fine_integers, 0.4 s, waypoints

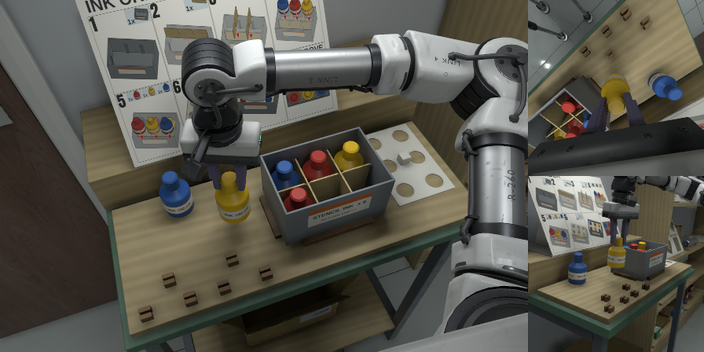R 622 203 163, 0 0 -100, 30 95 0, 29. Camera 199 205 716, 60 -9 -79, -20 -98 -5
62151,20257,16330,4811,31013,-36,2914

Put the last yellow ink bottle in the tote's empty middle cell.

61682,14631,23276,4793,31018,-31,0
